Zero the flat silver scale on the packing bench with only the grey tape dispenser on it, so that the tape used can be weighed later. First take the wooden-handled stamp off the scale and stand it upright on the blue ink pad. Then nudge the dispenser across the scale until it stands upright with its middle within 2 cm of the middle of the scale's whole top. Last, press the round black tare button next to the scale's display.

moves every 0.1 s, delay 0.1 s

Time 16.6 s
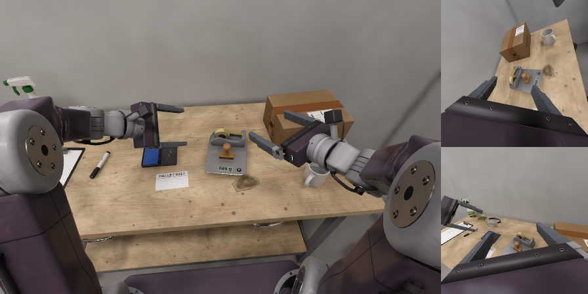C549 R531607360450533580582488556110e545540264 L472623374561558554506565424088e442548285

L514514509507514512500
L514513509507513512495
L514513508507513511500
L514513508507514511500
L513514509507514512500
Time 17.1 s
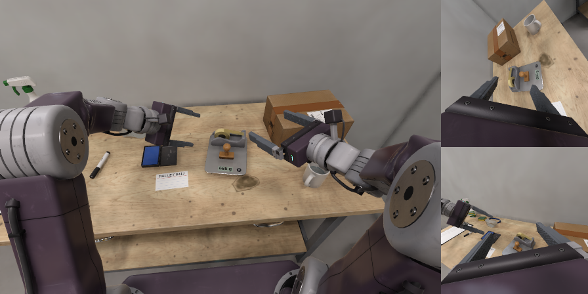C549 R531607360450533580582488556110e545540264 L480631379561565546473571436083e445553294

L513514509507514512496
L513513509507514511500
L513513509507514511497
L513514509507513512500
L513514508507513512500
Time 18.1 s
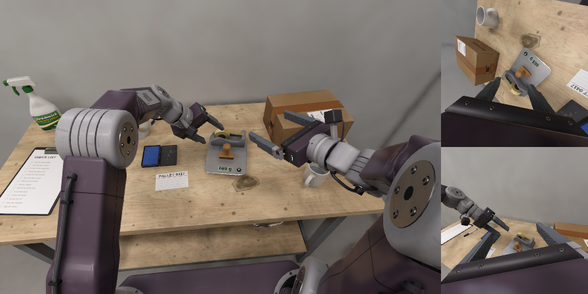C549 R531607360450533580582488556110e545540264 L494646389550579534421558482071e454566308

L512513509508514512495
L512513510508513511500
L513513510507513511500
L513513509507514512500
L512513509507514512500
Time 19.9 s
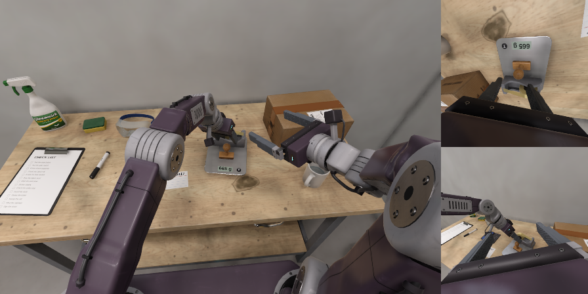C549 R531607360450533580582488556110e545540264 L506664400530589534409516539063e468586317

L499498498
hold
hold
L499499499
L499500499
L499504499
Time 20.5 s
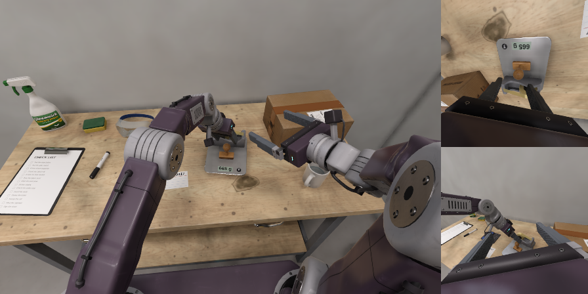C549 R531607360450533580582488556110e545540264 L506664400530589534409516539063e468586317

L500510500501500499500
L500518501
L501524502
L502525503
L503523503
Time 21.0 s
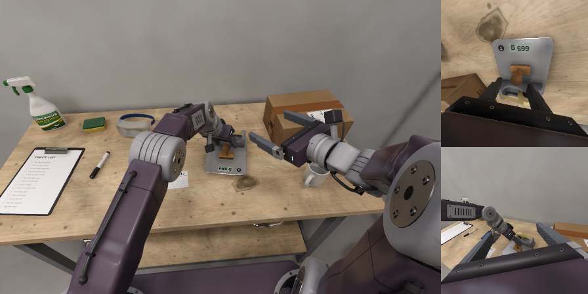C549 R531607360450533580582488556110e545540264 L507673401531589535409516539063e469590319

L502517502
L502511501
hold
hold
L499499499
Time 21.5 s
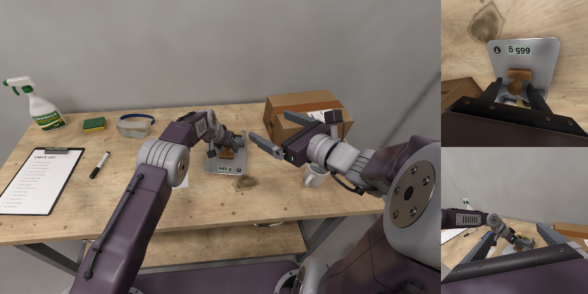C549 R531607360450533580582488556110e544540264 L508680402531588535409516539063e470597321

L499499499500500500460
L499499499500500500460
L499499499500500500460
L499499499500500500460
L499499499500500500490
L499499499500500500490
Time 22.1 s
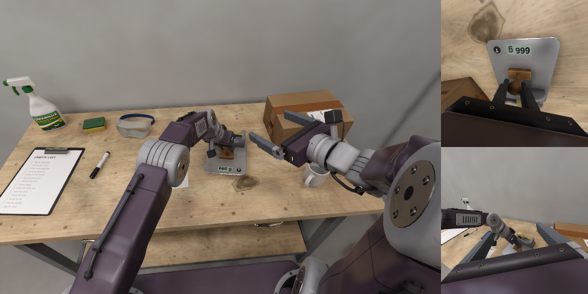C549 R531607360450533580582488556110e545540264 L508680402531589535409516539030e470597321

L499499499501500500490
hold
hold
hold
hold
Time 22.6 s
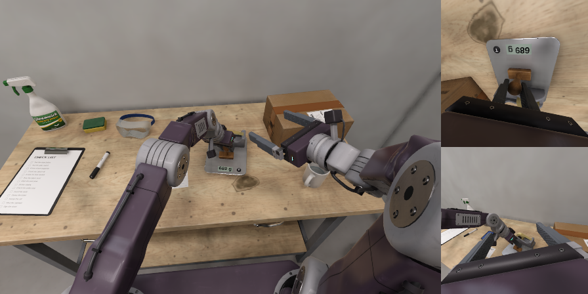C549 R531607360450533580582488556110e545540264 L508680402531588536409516539030e470597321

hold
L499493498
L498486499
L494478499500498500500
L487474499499494500500
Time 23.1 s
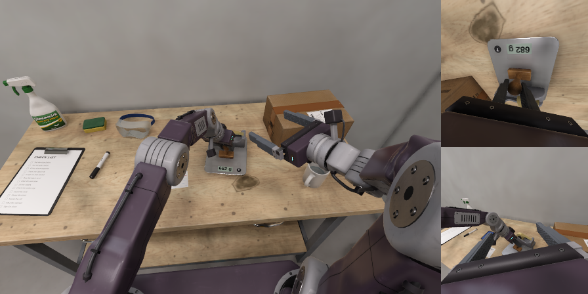C549 R531607360450533580582488556110e545540264 L507677402531588536409516539030e469595320

L477476500500488500500
L469482501500483500500
L463490501500481500500
L461495501500480500500
L460499501500480500500
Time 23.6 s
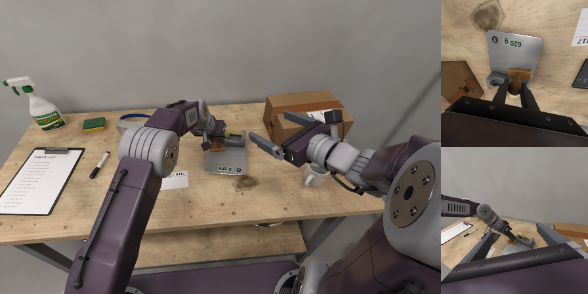C549 R531607360450533580582488556110e545540264 L495668403522588541403516518030e465583317

L459500501500480500500
L459499501500480501500
L459499501500480501500
L459500501500480501500
L458501500500480500500
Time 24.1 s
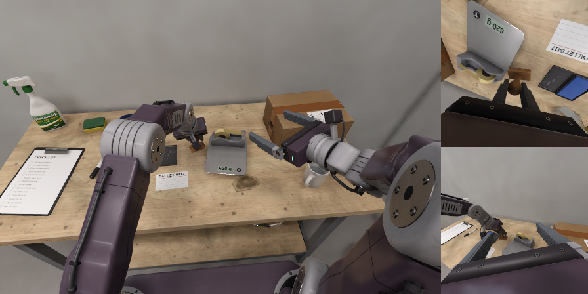C549 R531607360450533580582488556110e545540264 L474668404506588547403516482030e460579316

L459502500500480500500
L459502500500480501500
L459502500500479501500
L459502500500479501500
L460502500500480501500
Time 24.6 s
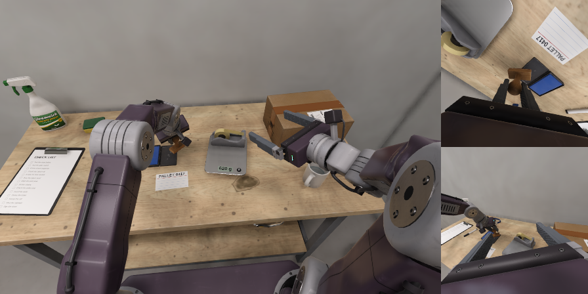C549 R531607360450533580582488556110e545540264 L453669405489588545416516448030e455579317

L460503499500480500500
L461504499500480500500
L464506499500480501500
L469509498500481501500
L475512498501482501500
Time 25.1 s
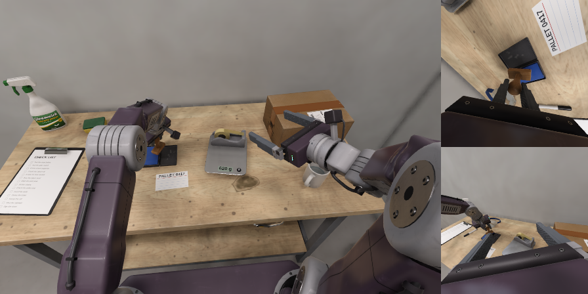C549 R531607360450533580582488556110e545540264 L433672405474589538440516421030e450586320

L482513498501486501500
L489511499500491500500
L494506499500496500500
L498502499
L500500499
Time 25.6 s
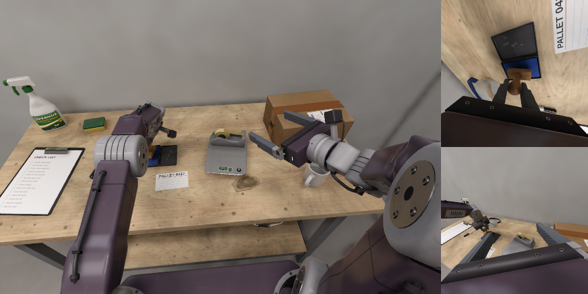C549 R531607360450533580582488556110e545540264 L424677404466589531458516410030e448595323

hold
hold
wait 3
L501499499
hold
hold
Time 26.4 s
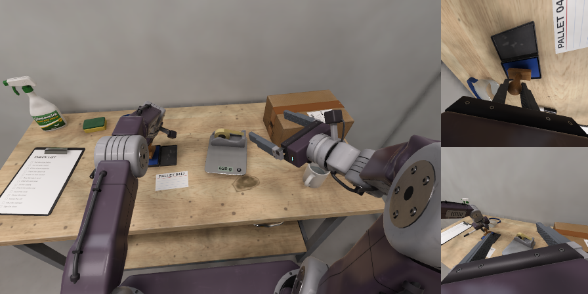C549 R531607360450533580582488556110e545540264 L424678405466588532458516411030e448595323

hold
L500500499
L500502499
L500504499
L500504499
L500504499
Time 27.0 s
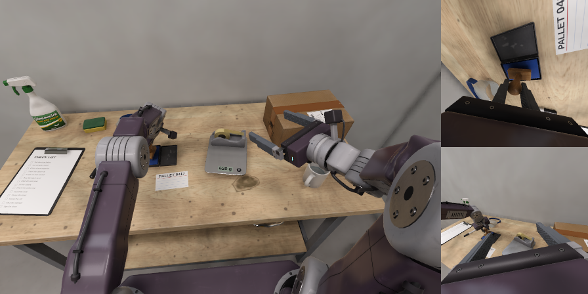C549 R531607360450533580582488556110e545540264 L424679405466588532458516410030e449596323

L500504498
L500504498
L500504499
L500505499
L500499499
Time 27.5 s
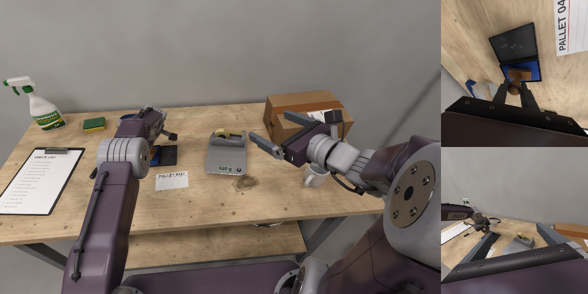C549 R531607360450533580582488556110e545540264 L424681405466588532458516411030e449598324

hold
hold
hold
hold
hold
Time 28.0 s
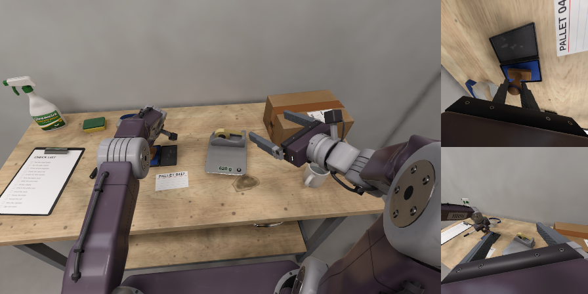C549 R531607360450533580582488556110e545540264 L424681405466588532458516411030e449597323

L499499498500500500534
hold
hold
hold
hold
